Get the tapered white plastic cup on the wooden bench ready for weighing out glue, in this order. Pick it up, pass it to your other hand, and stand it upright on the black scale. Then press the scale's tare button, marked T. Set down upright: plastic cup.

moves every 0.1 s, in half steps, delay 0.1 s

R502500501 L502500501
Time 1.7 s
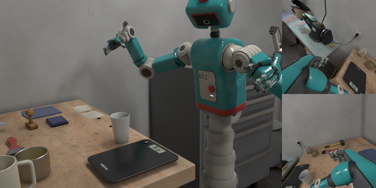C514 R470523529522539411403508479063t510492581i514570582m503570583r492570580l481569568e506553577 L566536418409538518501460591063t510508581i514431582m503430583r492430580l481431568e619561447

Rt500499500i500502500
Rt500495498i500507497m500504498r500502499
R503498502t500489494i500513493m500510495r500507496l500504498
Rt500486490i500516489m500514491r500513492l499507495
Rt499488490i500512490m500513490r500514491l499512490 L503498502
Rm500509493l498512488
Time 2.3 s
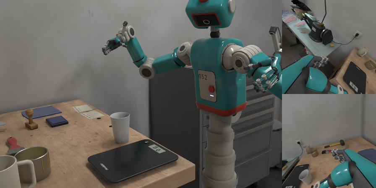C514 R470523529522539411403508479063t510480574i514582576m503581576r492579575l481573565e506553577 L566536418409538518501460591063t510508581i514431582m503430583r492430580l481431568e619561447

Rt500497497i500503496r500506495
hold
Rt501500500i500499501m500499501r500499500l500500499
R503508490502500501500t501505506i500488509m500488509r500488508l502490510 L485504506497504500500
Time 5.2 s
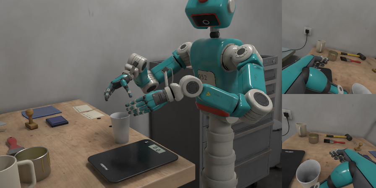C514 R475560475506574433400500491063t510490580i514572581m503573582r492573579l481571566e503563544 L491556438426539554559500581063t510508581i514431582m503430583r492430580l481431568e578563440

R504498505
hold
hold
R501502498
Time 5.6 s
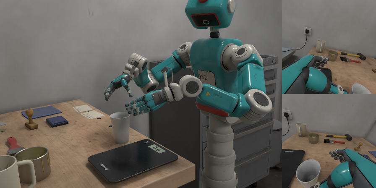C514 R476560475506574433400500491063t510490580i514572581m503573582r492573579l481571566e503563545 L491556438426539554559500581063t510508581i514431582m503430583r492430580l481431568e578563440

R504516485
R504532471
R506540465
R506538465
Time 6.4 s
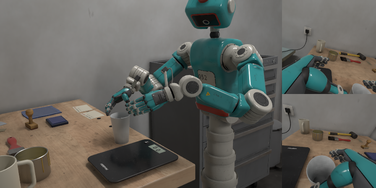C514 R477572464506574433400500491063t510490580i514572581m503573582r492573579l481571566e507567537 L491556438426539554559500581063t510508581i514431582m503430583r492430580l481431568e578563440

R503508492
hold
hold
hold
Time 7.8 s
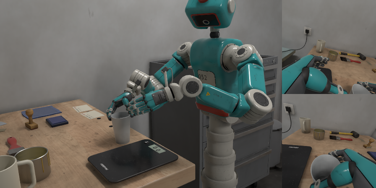C514 R477574462506574433400500491062t511494582i514567583m503566583r491564580l482563571e508567536 L492556438426539554559500581063t510508581i514431582m503430583r492430580l481431568e578563440

Ri500494501r500497500
hold
Rt499508501
hold
R502496504
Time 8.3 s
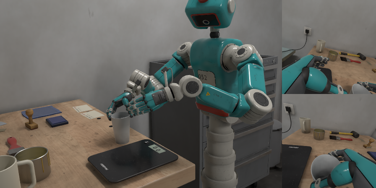C514 R477574462506574433400500491061t510495582i514566583m503566583r491564580l482562571e508567536 L491556438426539554559500581063t510508581i514431582m503430583r492430580l481431568e578563440

R502478501500498500500
R501456498500494500500
R503440490500486500500
R503432480500476500500
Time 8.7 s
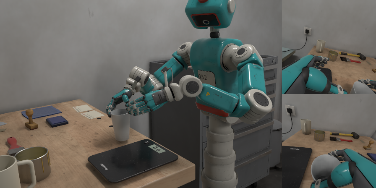C514 R477568462508574434401500488060t510495582i514566583m503566583r491563580l482562571e506563534 L491556438426539554559500581063t510508581i514431582m503430583r492430580l481431568e578563440

R503440472500470500500
R504452468500468500500
R504466468500468500500i499496501r501496501
R503474472500472500500
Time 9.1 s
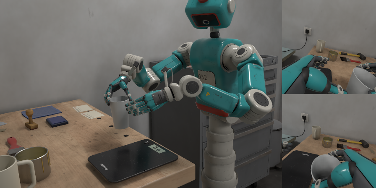C514 R478556455522575437406500467060t510495582i514566583m503566583r491563580l482562571e503555528 L491556438426539554559500581063t510508581i514431582m503430583r492430580l481431568e578563440

R504482478500476500500
R503484482497478500500t500507502r500498500
R504488485497482500500
R503490490500488500500
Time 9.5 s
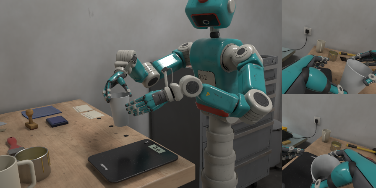C514 R478553450533574442413500451061t510494582i513566583m503566583r491563580l482562571e504550523 L492556438426539554559500581063t510508581i514431582m503430583r492430580l481431568e578563440

R504494495500494500500
hold
hold
hold
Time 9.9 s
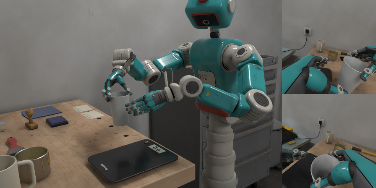C514 R479552448535574443415500447062t510494582i513566583m502566583r491564580l482562571e504548522 L492556438426539554559500581063t510508581i514431582m503430583r492430580l481431568e578563440

hold
hold
R501498506
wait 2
R504500505
hold
L499500504
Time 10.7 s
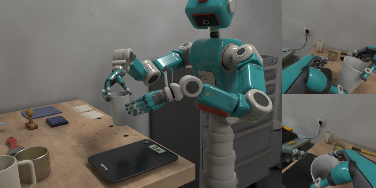C514 R479552448535574443415500447062t510494582i513566583m502566583r491564580l482562571e504548522 L492556438426539554559500581063t510508581i514431582m503430583r492430580l481431568e578563440

L485508516
L471516528
Rt499508501i501496500 L463518532
L464518531
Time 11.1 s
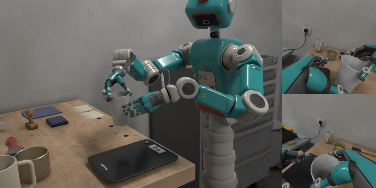C514 R479552448535574443415500447062t510494582i513566583m502566583r491564580l482562571e504548522 L487559442426539554559500581063t510508581i514431582m503430583r492430580l481431568e573565443

L470516527
L475512524
L480510520
L485508516
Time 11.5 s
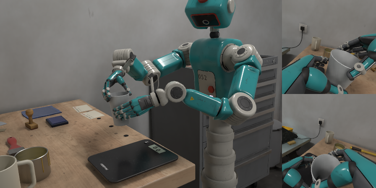C514 R478552448535574443415500447060t510495582i514566582m503566583r491564580l482562571e504548522 L480562447426539554559500581063t510508581i514431582m503430583r492430580l481431568e568567446

L494504511
L500500507
hold
hold
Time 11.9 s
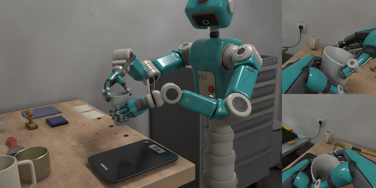C514 R478552448535574443415500447060t510495582i514566582m503566583r491564580l482562571e504548522 L479563448426539554559500581063t510508581i514431582m503430583r492430580l481431568e567567447

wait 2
L503496502
L505496504
hold
Rt501506501i499496501m500498500r501497500
hold
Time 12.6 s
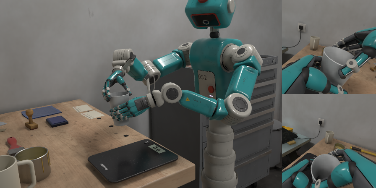C514 R478552448535574443415500447060t510495582i514566582m503566583r491564580l482562571e504548522 L479563448426539554559500581063t510508581i514431582m503430583r492430580l481431568e567567447

hold
Lt500495501i500505501m500505500r500505500l500504502
hold
Rt499507502i500497501 Lt500494500i500506500m500505500r500505500
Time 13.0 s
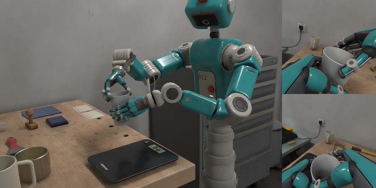C514 R478552448535574443415500447060t511495582i513565583m503565583r492563580l482562571e504548522 L479563448426539554559500581062t510505582i514434583m503433583r492432580l481433569e567567447

Lt500495500i500504500m500505500r500505500
Lt500495500i500504500m500505500r500505500l500504502
Lt500501500i500499500m500505500r500505500l500512503
Lt500499500i500501500m500501500r500505500l500510502
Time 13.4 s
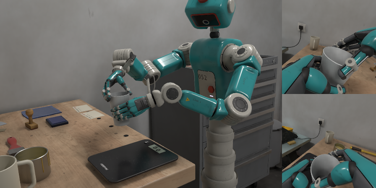C514 R478552448535574443415500447062t511494582i514566583m503565583r492563580l482562571e504548522 L479563448426539554559500581053t510501582i514437583m503438583r492439580l481437571e567567447

Lt500492501i500504501l501502501
Rt498508502i501496501 Lt500487501i500506501m500501500r500501500
Lm500502500
Lt501490500
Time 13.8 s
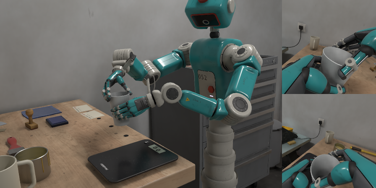C514 R478552448535574443415500447062t511494582i514566583m503565583r492563580l482562571e504548522 L479563448426539554559500581052t509500582i514437583m503438583r492440580l482442572e567567447

Lm500503500r500502500
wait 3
Rt499504501i500498500m500499500r500499500
Rt500499500i500499500m500499500r500499500
Rt500498499i500502500m500502500r500502500l500502499
Rt500496498i500504499m500505500r500504500l500504498
Ri500504499r500505500l500504498
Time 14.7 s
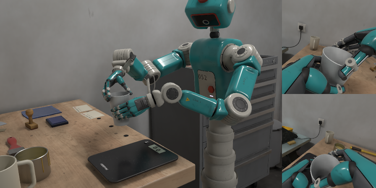C514 R478552448535574443415500447063t511492581i514568583m503566583r492564580l482562571e504548522 L479563448426539554559500581052t510500582i514438583m503439583r492440580l482442572e567567447

Ri500503499m500505499r500506500l500505497
Rr500505499l499505497
Rt499500500i500502499m500502499r500504499l499507496
R499490512l499507496
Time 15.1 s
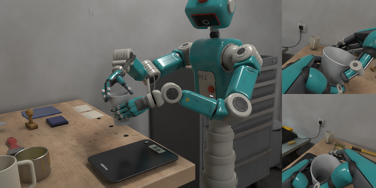C514 R478552448535574443415500447063t511489580i515571581m503572582r492571580l482566569e504548522 L479563448426539554559500581052t510500582i514437583m503439583r492440580l482442572e567567447

R490474523l499505497
R482458537
R476450549498498499500
R471458556497500498500 L504500495499494502500
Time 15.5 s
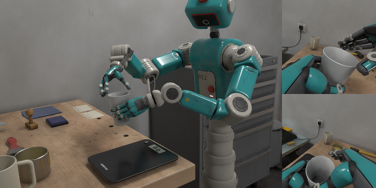C514 R475546453535574443415500447063t510490580i514569582m503572582r492573579l481572566e501545526 L479563448426539554559500581052t510500582i514437583m503439583r492440580l482442572e567567447

R470472557494500495500 L507504480499486502500
R473486552491500496500l500499500 L511506468500476500500
R478494543491500496500 L513508460500470500500t499490501
R487498530494500495500 L515510454500466500500
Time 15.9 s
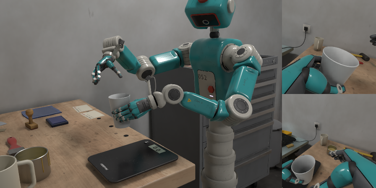C514 R469541464538570439415500447063t510490580i514570582m503572582r492573579l481571566e499545532 L480564443419539544548500588052t510500582i514437583m503439583r492440580l482442572e568570449

R496500515 L516512452501464498500
L515512454500464500500
L514512455500466500500
L513514460500470500500e493502510
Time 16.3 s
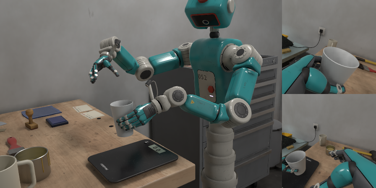C514 R467541467539568438415500447063t510490580i514570582m503572582r492573579l481571566e499546533 L483567432411539522524500597052t509500582i514438583m503439583r492440580l482442572e568573452

L511518466500472500500
L509524472500476500500
L507530480500480500500
L506532489500486500500
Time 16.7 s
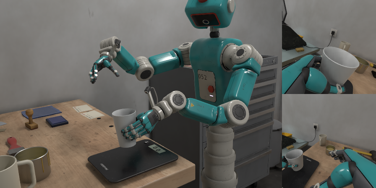C514 R467541467539568438415500447063t510490580i514571582m503572582r492573579l481571566e499546533 L484572424408539505505500600052t509500582i514438583m503439583r492440580l482442572e567574455

L504530495500492500500
L503522500500496500500
hold
Lt501490500i499505500
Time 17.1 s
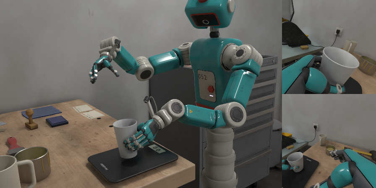C514 R467541467539568438415500447063t510490580i514571582m503572582r492573579l481571566e499546533 L485578423408539500500499600052t509500582i514438583m503439583r492440580l482442572e567576457

hold
hold
hold
hold
